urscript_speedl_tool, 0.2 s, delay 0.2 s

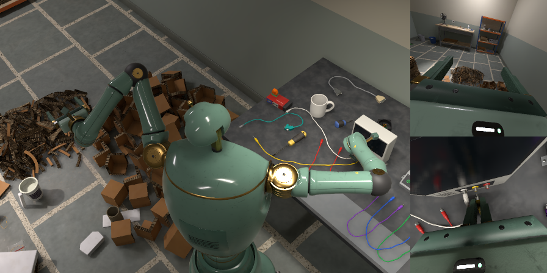R 533 1572 1108, 37 88 30, 62 0 -78, 9. L -689 1141 1132, -62 7 78, 79 4 62, 110. Base. Camera 2421, -9 77 63, 99 11 0

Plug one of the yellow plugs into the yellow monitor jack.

speedl(in_tool([0.028, -0.001, 0.015, 0.01, 0.03, 0.00]), a=5) # right
rq_move(255) # right
speedl(in_tool([0.000, 0.000, 0.000, 0.00, 0.00, 0.00]), a=5) # left
rq_move(0) # left
set_base([0.000, 0.000, 0.00])
